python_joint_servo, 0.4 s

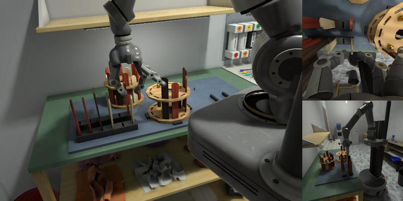R joints -36 27 -28 112 2 52 91, 541 100 186, -1 -2 -100, -27 -96 3, 26, tips 0 -26 176, 30 125 157, 0 23 178, -30 123 158. Torso joints 784. Base. Camera -137 426 521, 76 -46 -46, -55 -84 -6
arm.servo_j([-0.631, 0.478, -0.494, 1.962, 0.041, 0.911, 1.584])
arm.gripper.move(0.026)
arm.move_thumb(0.000, -0.026, 0.176)
arm.move_index(0.030, 0.125, 0.157)
arm.move_middle(0.000, 0.023, 0.178)
arm.move_ring(-0.030, 0.123, 0.158)
torso.move(0.784)
base.move(0.000, 0.000, 0.000)

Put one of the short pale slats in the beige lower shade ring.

arm.servo_j([-0.620, 0.504, -0.481, 1.968, 0.069, 0.874, 1.581])
arm.gripper.move(0.012)
arm.move_thumb(0.000, -0.018, 0.176)
arm.move_middle(0.000, 0.016, 0.178)
arm.move_ring(-0.030, 0.125, 0.157)
